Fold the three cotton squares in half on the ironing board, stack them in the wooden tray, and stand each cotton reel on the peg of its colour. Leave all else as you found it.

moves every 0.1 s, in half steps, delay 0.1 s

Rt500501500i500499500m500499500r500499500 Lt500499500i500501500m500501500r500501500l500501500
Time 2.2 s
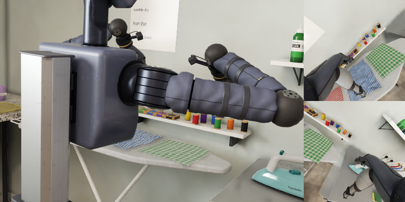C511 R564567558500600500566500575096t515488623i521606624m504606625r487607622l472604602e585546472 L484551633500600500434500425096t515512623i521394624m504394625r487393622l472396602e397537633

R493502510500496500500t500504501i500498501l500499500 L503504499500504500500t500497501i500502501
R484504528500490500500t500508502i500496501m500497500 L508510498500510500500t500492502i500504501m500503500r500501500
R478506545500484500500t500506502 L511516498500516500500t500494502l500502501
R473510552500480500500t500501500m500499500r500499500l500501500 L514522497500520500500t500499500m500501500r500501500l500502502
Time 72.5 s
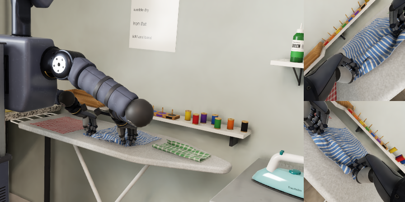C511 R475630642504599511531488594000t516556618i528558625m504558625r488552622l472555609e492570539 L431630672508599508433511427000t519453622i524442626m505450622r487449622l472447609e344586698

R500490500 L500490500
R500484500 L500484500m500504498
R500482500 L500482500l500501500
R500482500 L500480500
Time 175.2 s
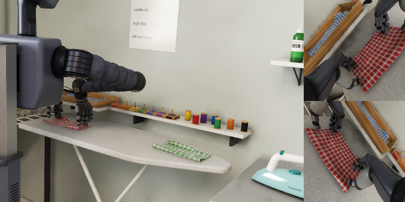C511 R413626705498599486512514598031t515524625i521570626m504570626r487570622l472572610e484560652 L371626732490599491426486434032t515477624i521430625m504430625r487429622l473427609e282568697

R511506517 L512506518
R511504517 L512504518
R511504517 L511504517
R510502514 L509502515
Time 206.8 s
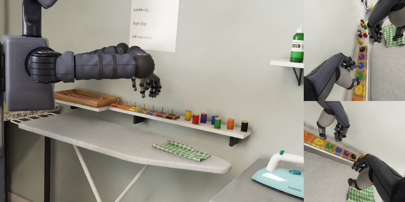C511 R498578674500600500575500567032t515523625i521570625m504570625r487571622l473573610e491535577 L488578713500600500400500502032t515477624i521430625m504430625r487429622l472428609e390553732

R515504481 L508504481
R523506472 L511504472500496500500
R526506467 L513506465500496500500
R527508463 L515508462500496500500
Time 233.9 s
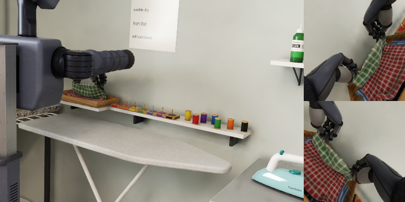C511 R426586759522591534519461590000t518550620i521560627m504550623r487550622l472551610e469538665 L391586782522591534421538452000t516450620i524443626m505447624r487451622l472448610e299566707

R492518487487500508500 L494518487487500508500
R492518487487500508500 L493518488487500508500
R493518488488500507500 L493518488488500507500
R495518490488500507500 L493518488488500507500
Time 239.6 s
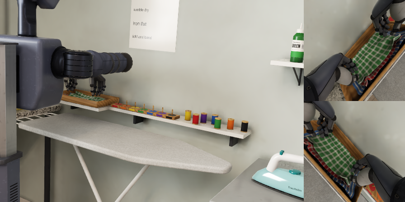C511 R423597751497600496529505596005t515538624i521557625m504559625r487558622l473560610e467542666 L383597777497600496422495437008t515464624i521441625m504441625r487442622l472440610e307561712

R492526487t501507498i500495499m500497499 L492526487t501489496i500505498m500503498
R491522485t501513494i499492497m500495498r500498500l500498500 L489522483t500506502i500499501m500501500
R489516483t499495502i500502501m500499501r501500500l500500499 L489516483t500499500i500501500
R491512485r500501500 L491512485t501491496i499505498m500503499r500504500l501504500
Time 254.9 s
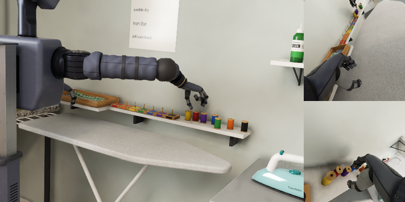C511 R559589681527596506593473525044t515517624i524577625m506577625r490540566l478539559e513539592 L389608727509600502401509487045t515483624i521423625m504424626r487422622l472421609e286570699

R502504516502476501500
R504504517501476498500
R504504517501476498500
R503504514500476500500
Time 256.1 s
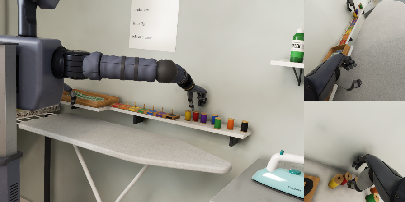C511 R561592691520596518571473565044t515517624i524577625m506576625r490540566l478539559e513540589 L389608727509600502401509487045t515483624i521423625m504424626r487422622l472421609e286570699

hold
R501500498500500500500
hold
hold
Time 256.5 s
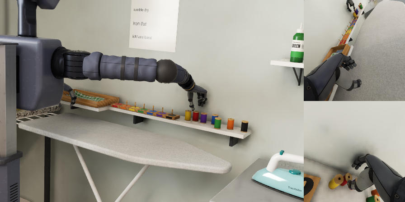C511 R561592692520596519569473567044t515517624i524577625m506576625r490540566l478539559e513540589 L389608727509600502401509487045t515483624i521423625m504424626r487422622l472421609e286570699

hold
hold
R497500501
hold
R499500502
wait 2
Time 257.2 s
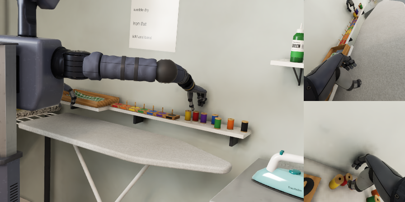C511 R560592692520596519569473567044t515517624i524577625m506576625r490540566l478539559e513540589 L389608727509600502401509487045t515483624i521423625m504424626r487422622l472421609e286570699

hold
R499506497
R498514496500498500500
R498522496
R499526497
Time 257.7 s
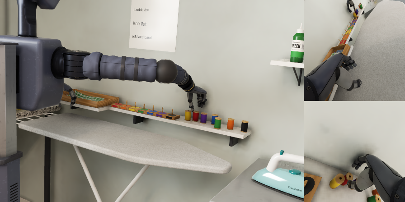C511 R560594692519596519569473567044t515517624i524577625m506576625r490540566l478539559e513540589 L389608727509600502401509487045t515483624i521423625m504424626r487422622l472421609e286570699

R500528500
R499526502
R500524500
R500518500
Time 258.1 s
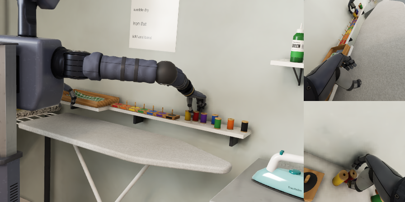C511 R560599692519596519569473567044t515517624i524577625m506576625r490540566l478539559e513542590 L389608727509600502401509487045t515483624i521423625m504424626r487422622l472421609e286570699

R498510499
hold
hold
hold
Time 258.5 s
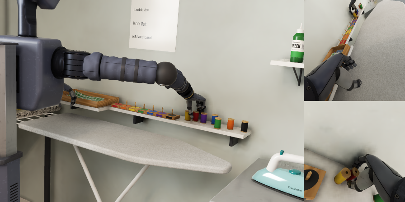C511 R560602692519596519569473567044t515517624i524577625m506576625r490540566l478539559e513542590 L389608727509600502401509487045t515483624i521423625m504424626r487422622l472421609e286570699

Rt500505500i500495500m500495500
hold
Ri500495500m500495500
Rt500504500i500495500m500495500
Rt500504500i500495500m500495500
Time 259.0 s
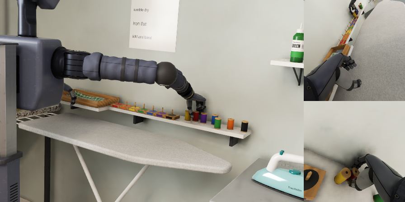C511 R560602692519596519569473567032t515523624i524570625m506570625r490540566l478539559e513542590 L389608727509600502401509487045t515483624i521423625m504424626r487422622l472421609e286570699

Rt500504500i500495500m500495500
Rt500504500i500495500m500495500
Rt500499500i500497500m500500499
R500500500t500506499i500498499m500498499
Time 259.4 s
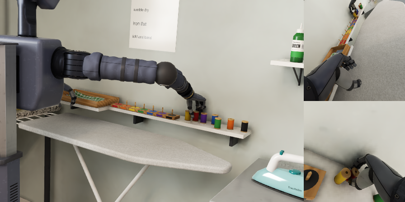C511 R560601692519596519569473567027t515524625i524566626m506566626r490540566l478539559e513542590 L389608727509600502401509487045t515483624i521423625m504424626r487422622l472421609e286570699

Rt501512497i499497498m500496498r500500497l501500498
Rt501516496i499495498m500493498
Rr500500497l501500497
Ri499493499r500500497
Rr500500497l501500497
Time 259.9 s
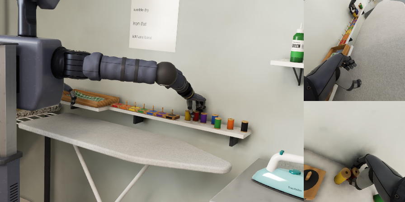C511 R560601692519596519569473567024t515527624i524566625m507566625r490540563l479539557e513542590 L389608727509600502401509487045t515483624i521423625m504424626r487422622l472421609e286570699

Rm499493498r500500497
Rr500500497l500500498
Rl500500498
R500494500
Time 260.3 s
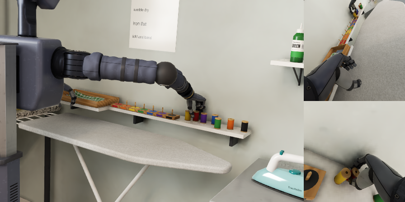C511 R560601692519596519569473567024t515526624i523565625m506566625r491540559l479539554e513542590 L389608727509600502401509487045t515483624i521423626m504424626r487422622l472421609e286570699

R500482500r499501498l500501498
R500472500
R500466500
R500462500r500502499l500501499
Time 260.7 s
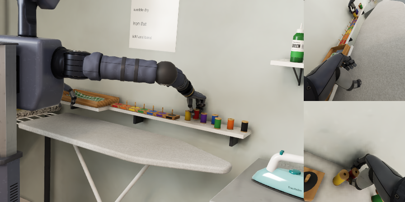C511 R560598692519596519569473568024t515526624i523565625m506566625r490540557l479540552e513541590 L389608727508600502401509487045t515483624i521423625m504424626r487422622l472421609e286570699

R498458499e502484494
R498456496
R495454497
R489462498
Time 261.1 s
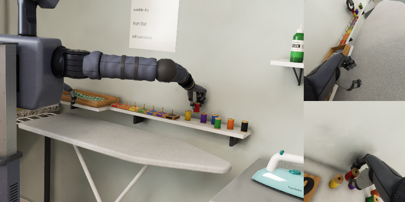C511 R560589692519596519569473567024t515526624i523565625m506566625r490542556l478541551e513539588 L389608727509600502401509487045t515483624i521423625m504424626r487422622l472421609e286569699

R483474501
R471482505
R456486509
R444488516500498500500
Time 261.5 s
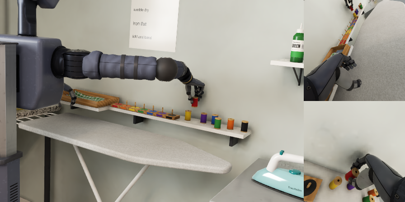C511 R556583692519596519569473567024t515526624i523565625m506566625r490542556l478541551e513537587 L389608727508600502401509488045t515483624i521423626m504424626r487422622l472421609e286569699

R434492521
R431496525500498500500
R438498526
R441498528
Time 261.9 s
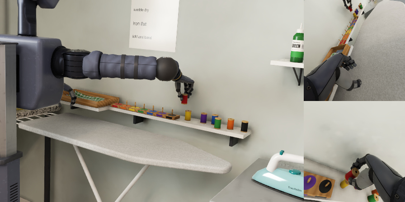C511 R542581696519596520568472568024t515526624i523565625m506566625r490542556l478541551e513537589 L389608727509600502401509488045t515483624i521423625m504424626r487422622l472421609e286569699

R442500527500498500500e499492528
R441500528e499492531
R441498528e498494537
R442500531
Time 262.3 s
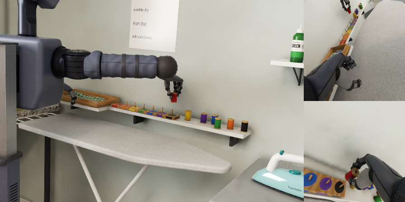C511 R530581702519596520567472569024t515526624i523565625m506566625r490542556l478541551e513536595 L389608727508600502401509488045t515483624i521423625m504424626r487422622l472421609e286569699

R442500531500498500500
R440500533
R440500533
R440500533500498500500
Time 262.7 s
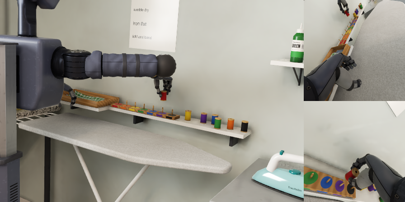C511 R517581709519596520566472569024t515526624i523565625m506566625r490542556l478541551e512536604 L389608727508600502401509487045t515483624i521423625m504424626r487422622l472421609e286570699

R442500534
R442498534
R442498534
R444500535500498500500e481494555
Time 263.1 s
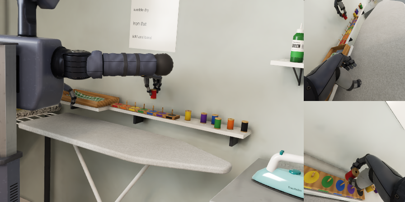C511 R504581717519596520566472570024t515526624i523565625m506566625r490542556l478541551e510536615 L389608727508600502401509487045t515483624i521423625m504424626r487422622l472421609e286570699

R444500535e479490551
R445500533 Le499500502
R445498533
R448496533
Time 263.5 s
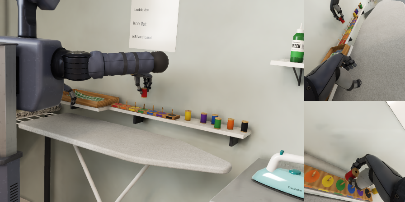C511 R490581726519596520565472571024t515526624i523565625m506566625r490542556l478541551e504533629 L389608727509600502401509487045t515483624i521423625m504424626r487422622l472421609e286569700

R448502528
R450500529
R453500529
R454500527
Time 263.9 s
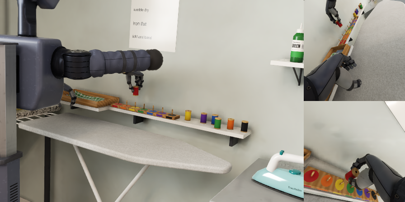C511 R480581731519596520565472571024t515526624i523565625m506566625r490542556l478541551e500533637 L389608727508600502401509487045t515483624i521423625m504424626r487422622l472421609e286569699

R455500525
R458502525
R461506523
R464510522
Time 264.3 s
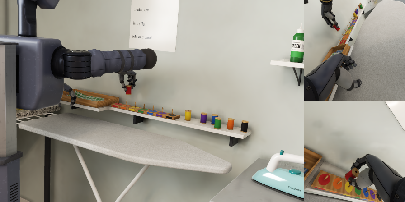C511 R469581738519596520565472571024t515526624i523565625m506566625r490542556l478541551e492534647 L389608727508600502401509487045t515483624i521423625m504424626r487422622l472421609e286569699

R465512520
R468512520
R469512518
R473512516
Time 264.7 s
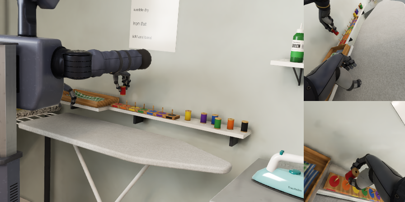C511 R462584743519596520565472571024t515526624i523565625m506566625r490542556l478541551e486535653 L389608727508600502401509488045t515483624i521423625m504424626r487422622l472421609e286569699

R477512514
R482508510t500513497r500501500l500501500
hold
hold
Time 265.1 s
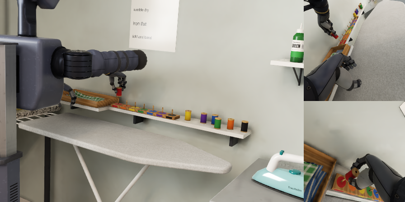C511 R457586746519596520565472571024t515526624i523565625m506566625r490543556l478542551e483536656 L389608727509600502401509487045t515483624i521423625m504424626r487422622l472421609e286569699

hold
hold
hold
hold
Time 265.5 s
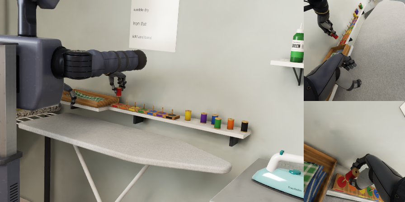C511 R457586745519596520565472571024t515526624i523565625m506566625r490543556l478542551e483536656 L389608727509600502401509487045t515483624i521423625m504424626r487422622l472421609e286569699

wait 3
R500500500498500503500
R501500503497500505500
R501500503497500505500
R501500503497500505500
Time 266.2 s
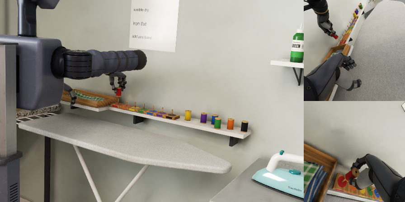C511 R457586746517597519566475571024t515526624i523565625m506566625r490543556l478542551e483536656 L389608727509600502401509487045t515483624i521423625m504424626r487422622l472421609e286569699

R502500501496500507500
R502502501496498507500
R502504501
R502504501499500502500
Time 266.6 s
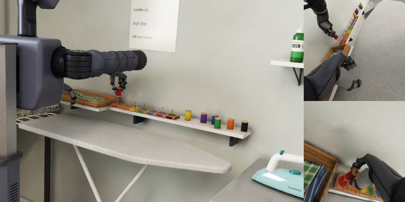C511 R457587746512598516566480572024t515526624i523565625m506566625r490543556l478542551e483536655 L389608727509600502401509487045t515483624i521423625m504424626r487422622l472421609e286569699

R500508500
R498514499
R500516500
R500514500
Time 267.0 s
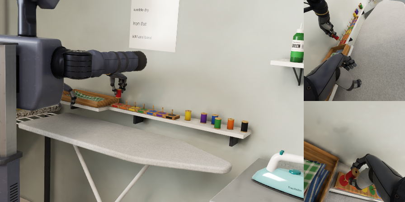C511 R457589746512598516566481572024t515526624i523565625m506566625r490543556l478542551e483537655 L389608727509600502401509487045t515483624i521423625m504424626r487422622l472421609e286569699

R500512500
R500510500
hold
hold
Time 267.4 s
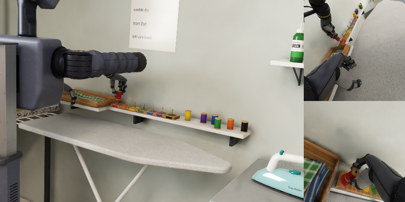C511 R457592746512598516567481572024t514526624i523565625m506566625r490543556l478542551e483539656 L389608727509600502401509487045t515483624i521423625m504424626r487422622l472421609e286569699

hold
Rt502514497i499494498
hold
hold
hold
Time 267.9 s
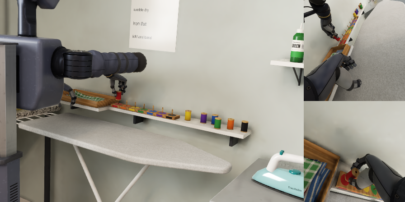C511 R457592746512598516567481572024t515526624i523565625m506566625r490543556l478542551e483539656 L389608727509600502401509487045t515483624i521423625m504424626r487422622l472421609e286569699

hold
R500506500
R500514500
R498518499
R498520499
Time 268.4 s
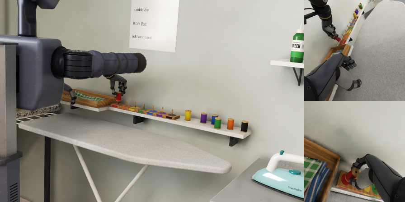C511 R457594746512598516567481572024t515526624i523565625m506566625r490543556l478542551e483540656 L389608727509600502401509487045t515483624i521423625m504424626r487422622l472421609e286569699

R500518500
R500514500
R500508500
hold
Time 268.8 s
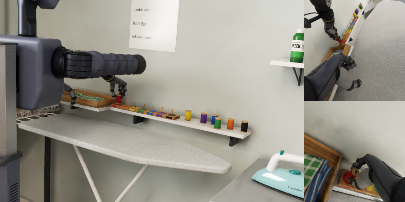C511 R457597746512598516567481572024t515526624i523565625m506566625r490543556l478542551e483541656 L389608727509600502401509487045t515483624i521423625m504424626r487422622l472421609e286569699

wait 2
Rt501507498i500497499m500497499
Rt500499500i500499500m500499500
Rt500499500i500501500m500501500
Rt500498500i500503500m500503500
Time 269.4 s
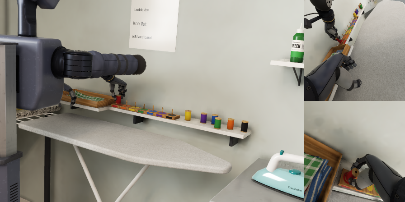C511 R457597746512598516567481572025t515525624i523565625m506566625r490543556l478542551e483542656 L389608727509600502401509487045t515483624i521423625m504424626r487422622l472421609e286569699

Rt500497500i500505500m500504500
Rt500493500i500508500m500508500r500499502l500499501
Ri500508500m500507500r500500504l501497503
Rr500499504l500499504
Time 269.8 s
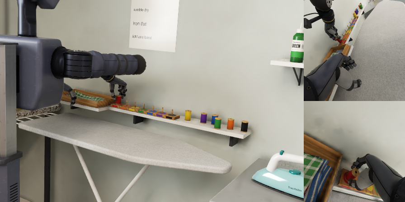C511 R457597746512598516567481572034t515521625i523570625m506571625r490543557l478542551e483542656 L389608727509600502401509487045t515483624i521423626m504424626r487422622l472421609e286569699

Rl500499503
Rr500497504l500501504
Rr500498504
hold
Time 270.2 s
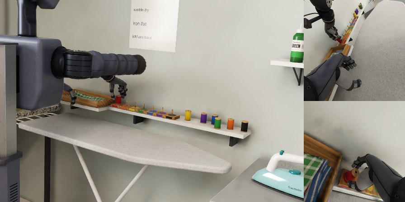C511 R457597746512598516567481572043t515517625i523576625m506576625r490541561l478540556e483542656 L389608727509600502401509487045t515483624i521423625m504424626r487422622l472421609e286569699

Rr500500502l500500501
Rr500500502
Rl501498502
R500494500
R498482499l501499501
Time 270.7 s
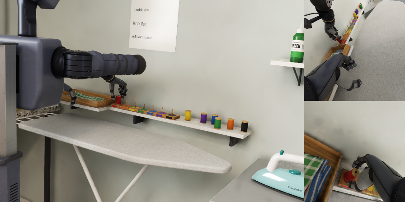C511 R457597746512598516567481572044t515517625i523576625m506576625r490540566l479539559e483542656 L389608727509600502401509487045t515483624i521423625m504424626r487422622l472421609e286569699

R499470497
R501464498
R503462499
R504462498
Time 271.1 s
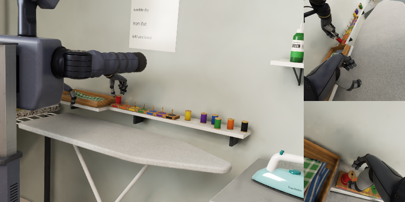C511 R457591746512598516567480572044t515517625i523576625m506576625r490540566l479539560e483539655 L389608727509600502401509487045t515483624i521423625m504424626r487422622l472421609e286569699

R504464493
R508472488
R508480491
R505492496
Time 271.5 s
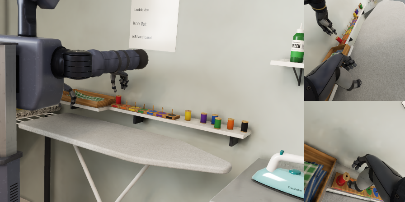C511 R459583744512598516567480572044t515517625i523576625m506576625r490540566l479539560e485534654 L389608727509600502401509487045t515483624i521423625m504424626r487422622l472421609e286569699

hold
hold
hold
R514500490500502500500e511506490
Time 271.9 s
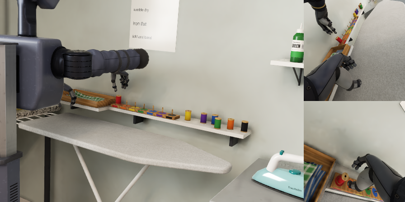C511 R459583744512598516567481572044t515517625i523576625m506576625r490540566l479539560e485534653 L389608727509600502401509487045t515483624i521423625m504424626r487422622l472421609e286569699

R529500481e523506479
R538500475501502498500e531504470
R545498472
R548500469501502498500
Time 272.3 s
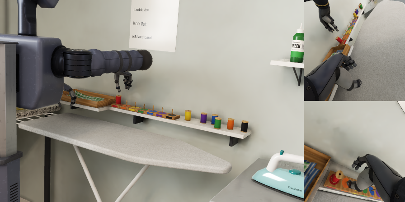C511 R465583740513598516567480571044t515517625i523576625m506576625r490540566l479539560e489535650 L389608727509600502401509487045t515483624i521423625m504424626r487422622l472421609e286568699

R550502468501502498500
R555500467501502498500
R559500464501504498500
R560500463501504498500
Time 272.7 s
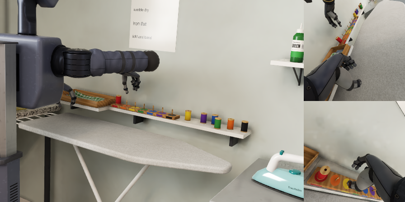C511 R479583732515598517569478569044t515517625i523576625m506576625r490540566l479539560e499535638 L389608727509600501401509487045t515483624i521423625m504424626r487422622l472421609e286568699

R561498461501502498500
R563498462501502496500
R564500463
R564500463501502498500
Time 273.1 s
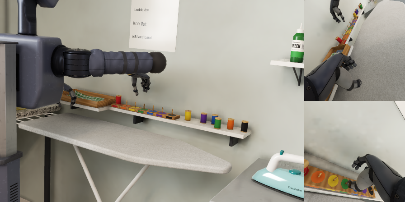C511 R491583724517597517569476568044t515517625i523576625m506576625r490540566l479539560e504535629 L389608727509600502401509488045t515483624i521423625m504424626r487422622l472421609e286568699

R568500461501504498500
R566500462501504498500
R566500462501502498500
R564500463501502498500
